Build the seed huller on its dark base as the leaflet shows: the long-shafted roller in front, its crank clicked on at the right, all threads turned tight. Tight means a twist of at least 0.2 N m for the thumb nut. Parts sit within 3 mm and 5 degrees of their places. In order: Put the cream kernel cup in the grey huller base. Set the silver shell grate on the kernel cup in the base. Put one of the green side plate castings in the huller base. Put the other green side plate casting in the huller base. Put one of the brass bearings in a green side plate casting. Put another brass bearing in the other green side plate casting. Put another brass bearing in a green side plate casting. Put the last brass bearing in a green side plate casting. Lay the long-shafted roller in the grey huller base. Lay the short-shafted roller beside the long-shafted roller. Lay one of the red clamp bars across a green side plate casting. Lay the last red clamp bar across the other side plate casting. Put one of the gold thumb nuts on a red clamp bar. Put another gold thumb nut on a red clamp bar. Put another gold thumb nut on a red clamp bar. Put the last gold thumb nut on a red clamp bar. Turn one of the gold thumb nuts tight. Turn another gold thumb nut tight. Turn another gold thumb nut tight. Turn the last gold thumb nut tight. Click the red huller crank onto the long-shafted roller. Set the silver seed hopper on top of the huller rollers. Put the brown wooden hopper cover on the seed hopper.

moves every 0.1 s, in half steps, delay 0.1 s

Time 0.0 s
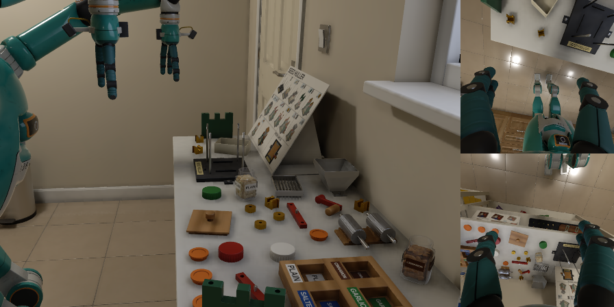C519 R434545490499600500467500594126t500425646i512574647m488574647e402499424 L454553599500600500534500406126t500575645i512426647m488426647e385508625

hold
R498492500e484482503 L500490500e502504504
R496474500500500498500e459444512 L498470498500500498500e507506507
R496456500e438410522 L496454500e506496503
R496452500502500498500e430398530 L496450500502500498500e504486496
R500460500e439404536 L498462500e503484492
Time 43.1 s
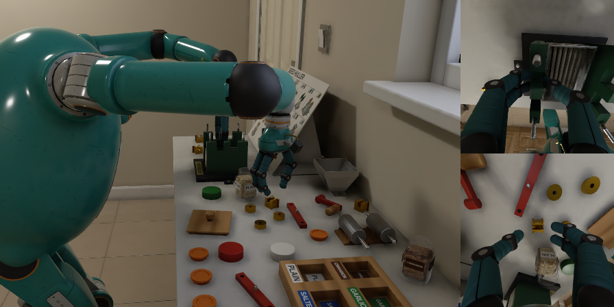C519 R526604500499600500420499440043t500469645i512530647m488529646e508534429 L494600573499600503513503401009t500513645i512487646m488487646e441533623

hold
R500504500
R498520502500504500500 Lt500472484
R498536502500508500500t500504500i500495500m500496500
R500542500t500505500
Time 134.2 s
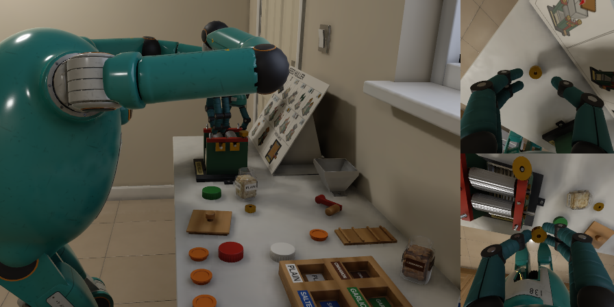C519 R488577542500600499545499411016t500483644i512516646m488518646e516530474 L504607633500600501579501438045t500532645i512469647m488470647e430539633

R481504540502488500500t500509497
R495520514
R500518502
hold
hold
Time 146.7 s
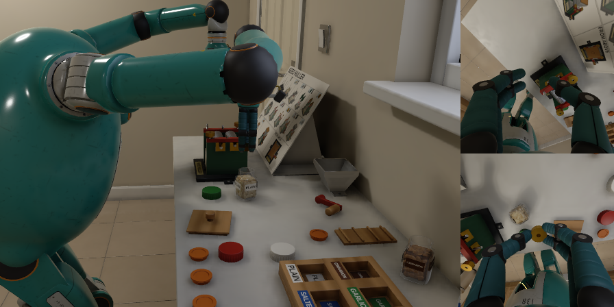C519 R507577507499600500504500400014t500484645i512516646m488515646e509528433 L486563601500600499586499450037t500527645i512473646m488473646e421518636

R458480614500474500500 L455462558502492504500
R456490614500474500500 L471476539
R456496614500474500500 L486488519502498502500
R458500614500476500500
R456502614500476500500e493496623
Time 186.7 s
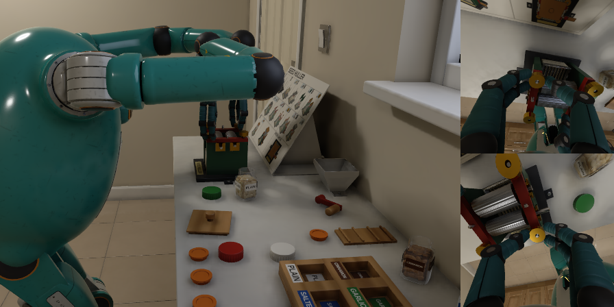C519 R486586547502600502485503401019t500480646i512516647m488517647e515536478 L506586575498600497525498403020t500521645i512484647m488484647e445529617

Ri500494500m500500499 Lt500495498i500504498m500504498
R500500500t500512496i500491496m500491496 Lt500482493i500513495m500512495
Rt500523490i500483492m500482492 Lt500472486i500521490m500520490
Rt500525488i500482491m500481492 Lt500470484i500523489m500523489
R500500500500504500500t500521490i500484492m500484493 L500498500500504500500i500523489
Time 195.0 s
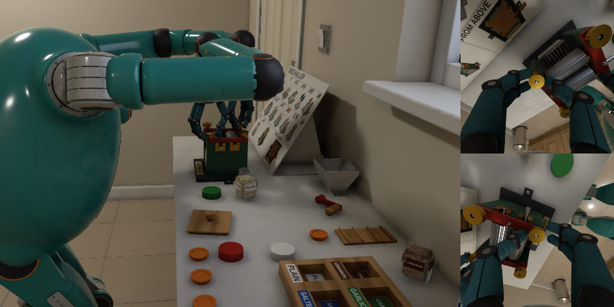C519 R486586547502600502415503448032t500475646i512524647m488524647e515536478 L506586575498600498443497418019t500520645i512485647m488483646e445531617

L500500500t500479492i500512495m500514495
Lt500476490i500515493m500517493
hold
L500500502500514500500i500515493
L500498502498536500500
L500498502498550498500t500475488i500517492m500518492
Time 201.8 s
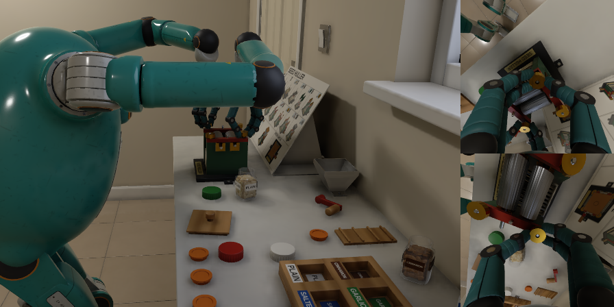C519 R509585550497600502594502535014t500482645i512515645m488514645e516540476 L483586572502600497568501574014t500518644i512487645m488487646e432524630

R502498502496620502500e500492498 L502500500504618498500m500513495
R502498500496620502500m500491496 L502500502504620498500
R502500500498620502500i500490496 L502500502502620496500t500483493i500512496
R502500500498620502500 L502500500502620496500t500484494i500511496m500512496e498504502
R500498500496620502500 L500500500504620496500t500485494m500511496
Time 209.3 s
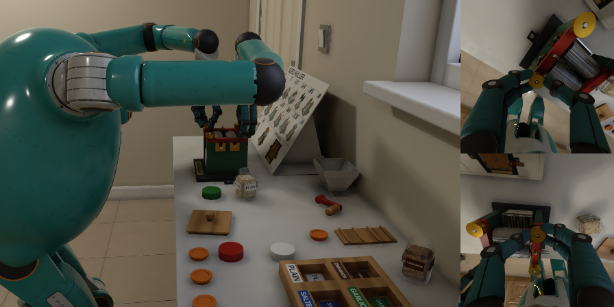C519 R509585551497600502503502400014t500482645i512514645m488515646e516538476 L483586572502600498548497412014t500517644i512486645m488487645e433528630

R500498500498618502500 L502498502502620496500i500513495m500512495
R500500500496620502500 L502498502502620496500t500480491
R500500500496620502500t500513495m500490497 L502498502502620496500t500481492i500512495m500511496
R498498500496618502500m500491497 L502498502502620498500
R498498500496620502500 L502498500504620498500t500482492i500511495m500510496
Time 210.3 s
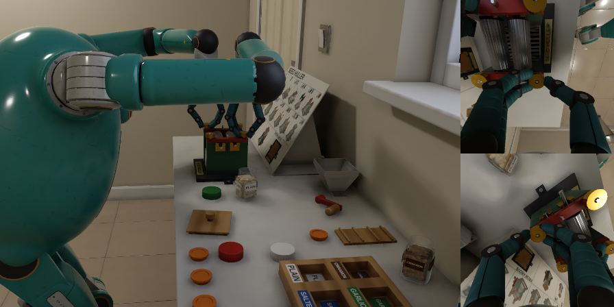C519 R509585550497600502419497558015t500482645i512514645m488515646e515537475 L483586572502600498401502516014t500518644i512485645m488487645e433532630

R500498502498612502500t500507498i500497499m500496499 L502498500502612498500t500488495i500508497m500507497
R500498502498568502500t500502500i500499500m500499500 L502498500502568498500t500496499i500503499m500502499
R500498502500514500500t500499500i500501500m500501500 L502498500500516498500t500501500i500499500m500499500
R500500502502452500500t500498500i500502500m500502500 L500498500498454500500t500502500i500498500m500498500e500490500
R500500500504406498500t500497500i500503500m500503500 L500500500498404502500t500503500i500497500m500497500
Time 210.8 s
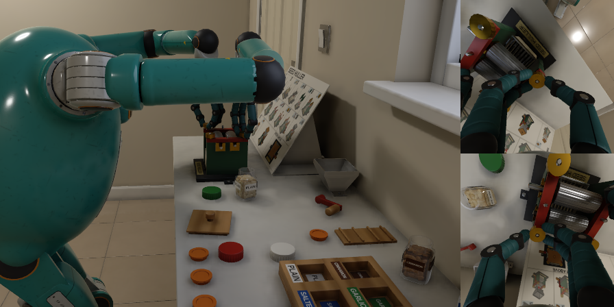C519 R509585551496600502437496578020t500479646i512516646m488517646e515537476 L483586572502600498410503543020t500521645i512483646m488485646e433532630

R500500500504386498500t500498499i500503500m500504500 L500500500496384504500
R500500500504382498500 L500500500496382502500
R500500500502382498500i500502500m500503500 L500500500498382502500
R500500500502382498500i500502500 L500500500498382504500t500499500i500498500m500497500e500488498
R500500500504382498500i500503500 L500500500496382504500
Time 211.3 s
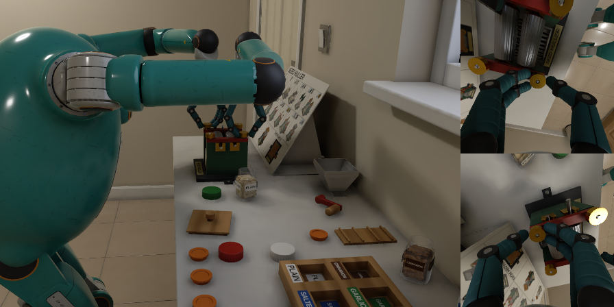C519 R509585551497600502401497490025t500477645i512519646m488521646e515538476 L483586572502600498415500447023t500522645i512481646m488483645e433531630

R500500500504382498500i500502500m500501500 L500500500496382502500
R500502500504382498500i500502501 L500502500498382502500
R500500500504382498500 L500498500498382502500
R500500498504380498500 L500498500498380502500
R500500500504382498500 L500500500498382502500t500501500m500499501e498486500
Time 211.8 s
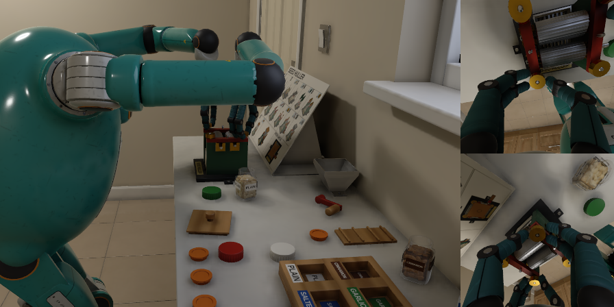C519 R509585550497600502465501406027t500477645i512522647m488522646e515539476 L483586572502600498510497401024t500521645i512480646m488480645e433529630

R500500500504382498500 L500500500496382502500i500499501m500498501
R500500500504382498500 L500500500496382502500
R500500500504382498500 L500500500496382504500
R500500500504382498500 L500500500496382504500
R502498500504380498500 L500500500498380504500i500499500e500484498
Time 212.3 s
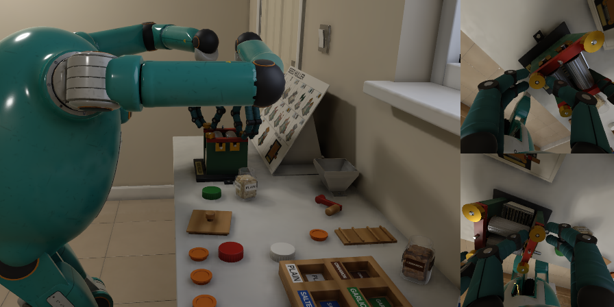C519 R509585550496600502568504427027t500477645i512522647m488522646e515539476 L483586572502600497594497465027t500523645i512479647m488479646e432527630

R500498500504380498500 L500500498498380502500
R500498500504382498500 L500498498498380502500
R500500500504382498500 L500498500498382502500
R500500500504380498500 L500500502496382502500
R500500500504380498500 L500502500496380502500
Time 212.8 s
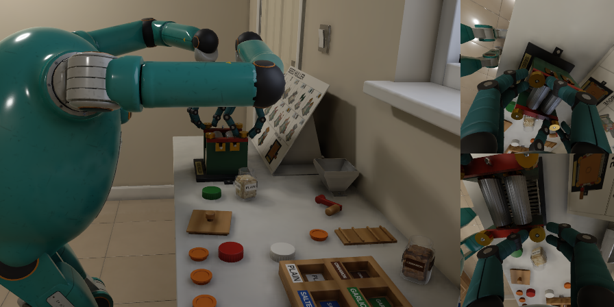C519 R509585550496600502592502540027t500477645i512522647m488522646e516540476 L483586572502600497565500576027t500522645i512478647m488479646e432524630

R500500500504380498500 L500500500496380504500e500484496
R500500500504382498500 L500498500496382504500
R500500500504382498500 L500498500498380502500
R500502500504388498500 L500502500498388502500
R500500500502428498500 L500500500498430502500
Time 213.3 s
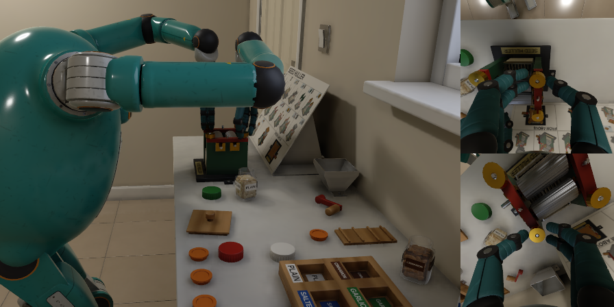C519 R509585551496600502518498598027t500477645i512522647m488522646e515540476 L483586572502600498472503596027t500523645i512478647m488479646e432521629

hold
L500500500500496500500
hold
R500500500500500500500 L500500500
Rt500503500i500496500m500496500 Lt500496500i500505500m500504500
Rt500504500i500495500m500495500
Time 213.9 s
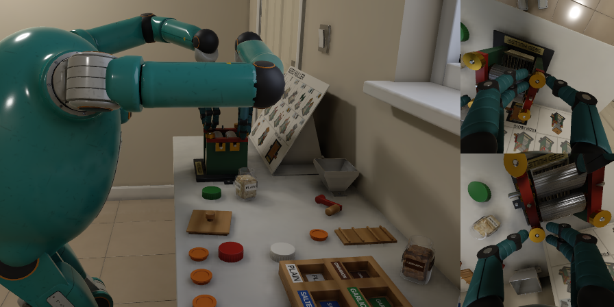C519 R509585550497600502507498600027t500478645i512522647m488522646e515540476 L483586572502600498462503593027t500522645i512478647m488479646e432520629

Ri500495500 Lt500496500i500505500m500505500
Rt500502499i500498499m500499499 Lt500495498i500503499m500503499
Rt500510496i500494497m500494497 Lt500487494i500509496m500508496
Rt500518493i500488495m500488495 Lt500483492i500511495m500510495
R500500502500508500500t500517493 L500500498500508500500t500481492i500512495m500511496
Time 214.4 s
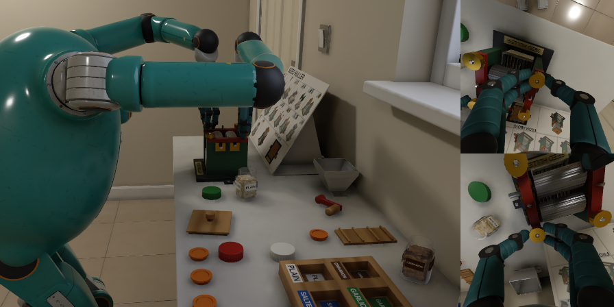C519 R509585550497600502507498600017t500481644i512515645m488516645e515540476 L483586572502600498462503593016t500518644i512484646m488485645e432521629

R500498502498550500500t500519491i500488495m500487495 L500498498500550498500t500479490i500515494m500513495
R502498502498594502500t500521490i500487495m500485495 L500498498502594498500t500478490m500514495
R502498502498616502500t500522489i500486494m500484493 L500498498502616498500t500476489i500518493m500515494e502506500
R502498500496620502500t500524489i500485494m500483493 L500498498502620498500t500477489
R502498500496620502500 L500498498502620496500
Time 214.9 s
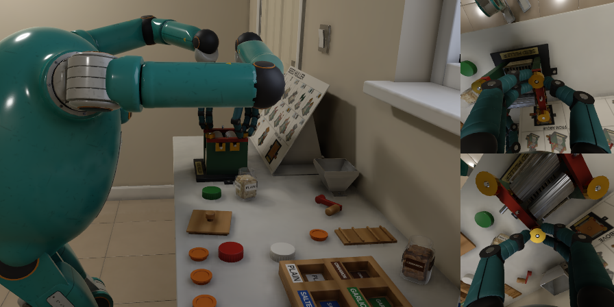C519 R509585550496600502569501572015t500482644i512513645m488515645e515540476 L483586572501600497530502595015t500517644i512484645m488486645e432523629

R502498500496620500500 L500498498504620496500
R502498500496620500500 L498498500504620498500t500478490i500517493m500514495
R502498500496620502500e500492498 L498498500504618498500
R502498500496620502500 L498498500504620496500
R500498498496618502500 L500498500502620496500t500480491i500516494m500512495e498502502
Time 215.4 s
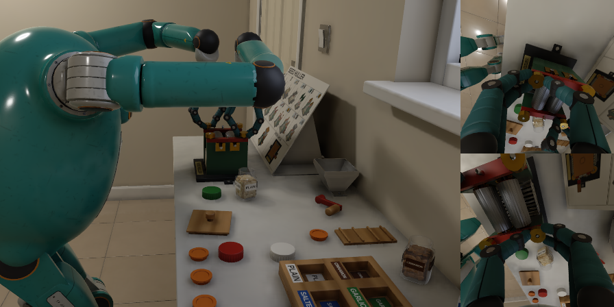C519 R509585551497600502595504469015t500482644i512513645m488515645e515539476 L483586572502600498599499515015t500517644i512484645m488486645e433526630

R500498498496618502500t500523489i500487495m500483494 L500498502502618498500i500515494
R500498498496620502500 L500498502504618496500t500481492i500514495m500511496
R500498498496620502500 L500498502504618496500t500482492
R500498500496620502500t500522490i500488495m500484493 L500498502504620496500i500513495m500510496
R500498500496618502500t500521490 L500498502502620496500
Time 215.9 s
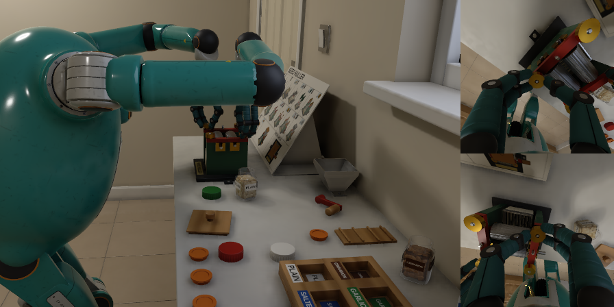C519 R509585551497600502515502401015t500482644i512513645m488515646e515539476 L483586572501600498557497418015t500518645i512484646m488486645e433528630

R498498500498620502500t500520491i500488496m500484494 L502498502502620496500t500483492
R498498500498620502500i500489496m500485494 L502498502502618496500e500502500
R498498500496620502500 L502498502504618496500
R498498500496618502500 L502498502504620496500
R498498500496618502500t500519492i500489496 L502498502502618496500
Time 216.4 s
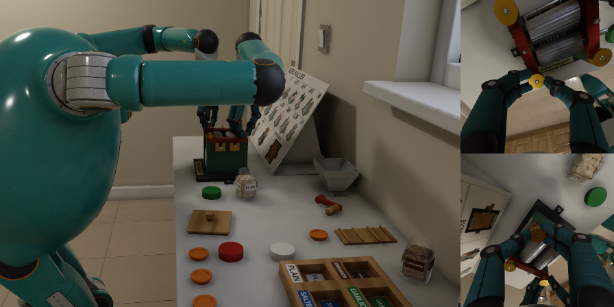C519 R509585550497600502417498444015t500482644i512514645m488516646e515539476 L483586572502600498451499413015t500518645i512484646m488486645e433530630

R498498500498618502500t500518492 L502498500502618498500
R498498502498620502500e500490498 L502498500502620498500
R498498502496620502500i500490496m500486494 L502498500502620496500
R498498502496620502500 L502498500502620496500t500482492
R500498502498618502500 L502498500502618496500e502500500
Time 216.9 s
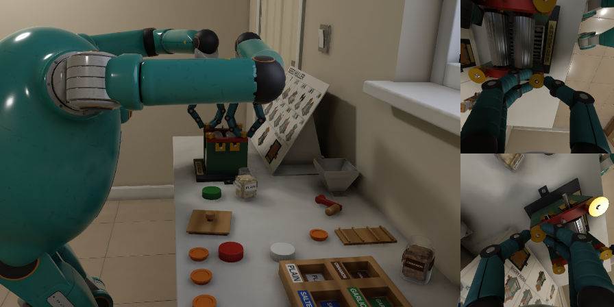C519 R509586550497600502413497549015t500482644i512514645m488516646e515537475 L483586572502600498400502506015t500518645i512484646m488486645e433533630

R500498502498610502500t500514495i500492497m500489496 L502498500502612498500t500486494i500510496m500507497
R500498502498568502500t500505498i500497499m500496499 L502498498502568498500t500495498i500503499m500503499
R500498502500516500500t500499500i500501500m500501500 L502498498500516498500t500501500i500499500m500499500
R500498502502454500500t500498500i500502500m500502500 L500498498498454500500t500502500i500498500m500498500
R500498502504406498500t500498500i500503500m500503500 L500498500498406502500t500502500i500497500m500497500
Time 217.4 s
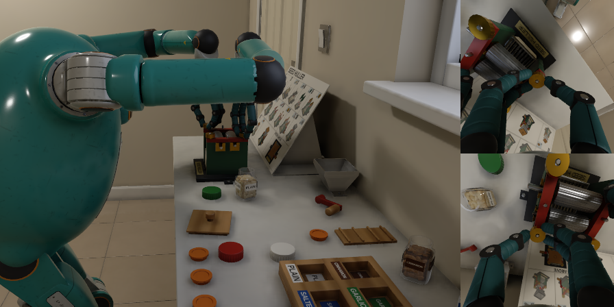C519 R509585550497600502453497588019t500480645i512515646m488517646e516537475 L483586572502600497419503559019t500520645i512483646m488485645e433533630

R500500500504384498500 L500500500498384504500
R500502500502380498500t500500499 L500500500496380504500e498490500
R500500500502380498500i500502500m500502500 L500500500496380502500
R500500500504382498500i500503500 L500500502498382502500i500499500m500499500
R500500500504380498500t500501500 L500502500498380502500
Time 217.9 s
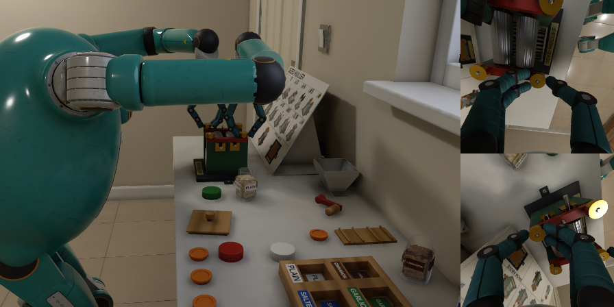C519 R509585551497600502400497501023t500478644i512518646m488520646e516538476 L483586572502600497410501457023t500522645i512481646m488483645e433531630

R500500500504380498500t500500501m500501500 L500500500498380502500m500498500
R500500500504382498500t500499501i500502501m500501500 L500498500496382502500e498488500
R500500500504382498500 L500498500496382502500
R500500500504382498500 L500500500496382504500i500499500
R500500500504382498500m500501500 L500500500496382504500m500498501
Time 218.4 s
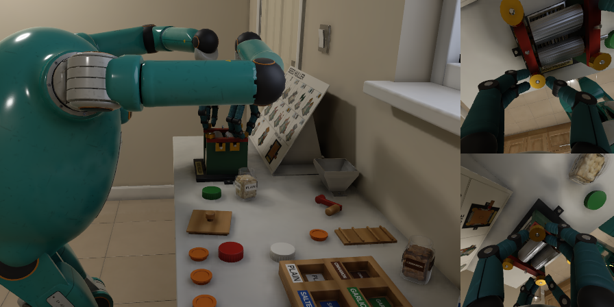C519 R509585551497600502455501411026t500478645i512521646m488521646e516539476 L483586572502600497499497400024t500522645i512480646m488481645e433529630

R500500500504380498500t500499500 L500500500498380502500t500501500
R500500500504380498500 L500500500498380502500m500498501e500486498
R500500500504380498500i500501500 L500500500498380502500i500499500
R500500500504382498500 L500498500496382504500
R500498500504382498500 L500500498496382504500m500499500
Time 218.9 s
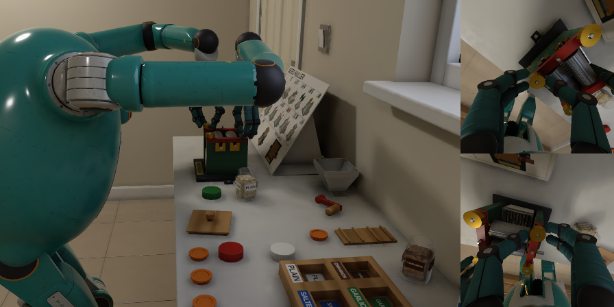C519 R509585551496600502568504427027t500477645i512522646m488522646e516539476 L483586572502600497594497465027t500523645i512479646m488479646e433526630

R500500500504382498500 L500500500498382502500
R502500500504382498500 L500500500498380502500e498486498
R500500500504382496500 L500500500496382502500
R500498500504382496500 L500500500496382502500
R500502500502380498500 L500502500496382504500
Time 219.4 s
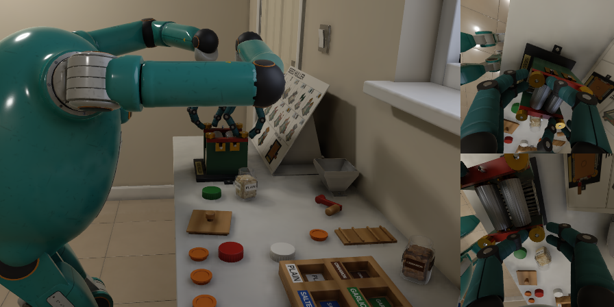C519 R509585551497600502596502529027t500477645i512522647m488522646e515539476 L483586572502600497573500568027t500523645i512478646m488478646e432524630

R500500500502380498500 L500498500498380504500
R500498500504382498500 L500498500498380504500e500482496
R500498500504382498500 L500500500498382502500
R500500498504388498500 L500500500498390502500
R500502500502432500500 L500500500498432502500
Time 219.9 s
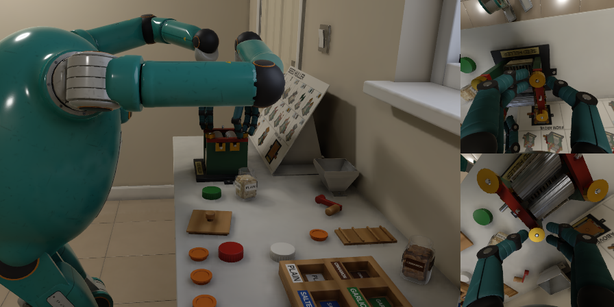C519 R509585551497600502527499596027t500477645i512522647m488522646e515540476 L483586572502600498482502598027t500523645i512478646m488478646e432521629

R502500500500476500500 L500500500498474500500
L500500500
hold
Rt500503500i500496500m500497500 Lt500497500i500503500m500504500
Rt500504500i500495500m500496500 Lt500496500
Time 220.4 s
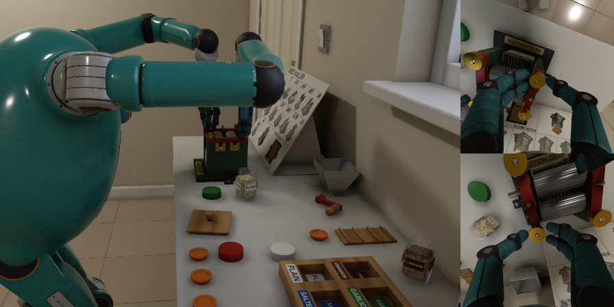C519 R509585550497600502507498600026t500478645i512522646m488521646e515540476 L483586572502600497462503592026t500522645i512479646m488479646e432521629

Rt500504500m500496500 Li500504500m500504500
Rt500499500i500499500m500501500 Lt500501500i500504500m500503500
Rt500506498i500496499m500497499 Lt500495498i500503499m500503499
Rt500515494i500490496m500490496 Lt500486495i500508497m500509497
Rt500523489i500483493m500483493 Lt500477490i500514494m500516493
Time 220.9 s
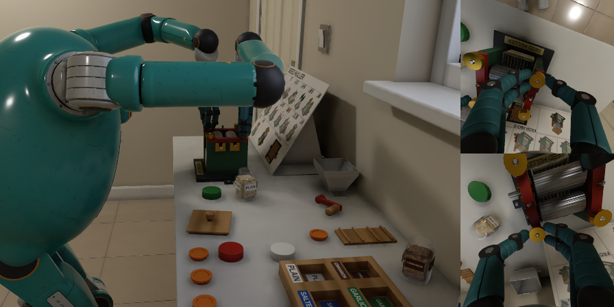C519 R509585550497600502507498600017t500481645i512516646m488516645e515540476 L483586572502600497462503592018t500520645i512484645m488484646e432521629

Rt500524489i500483493m500485494 Lt500478490
R498498502500508500500t500524489i500482493m500485495 L502498498500510500500t500477489i500514494m500516493
R498498502500550502500 L502498498502550498500
R500498502498594502500 L502498498502594498500t500476489i500515494m500517493
R500498502496614502500t500523490 L500498498502616498500
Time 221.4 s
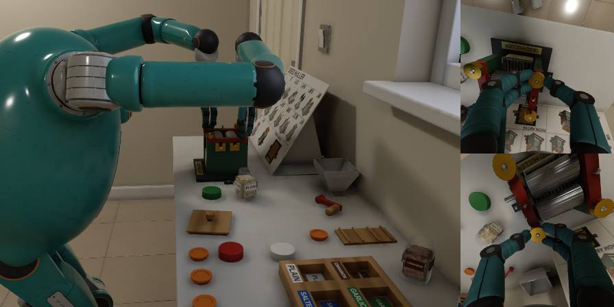C519 R509585550497600502542500591015t500483644i512515646m488514645e515540475 L483586572502600498497502600015t500517644i512486645m488486645e432522629

R500498502496618502500t500522490i500483493m500487495 L500498498502620496500e500506502
R500498502496622502500t500521490i500484493m500488495 L500498498502622496500
R500498502496622502500t500520491i500486494m500489496 L500498498504620498500t500478490m500516494
R500498502496620500500t500519492i500487495m500490496 L500498498504620498500
R500498502498620500500t500518492 L500498500502620498500t500479490i500514495
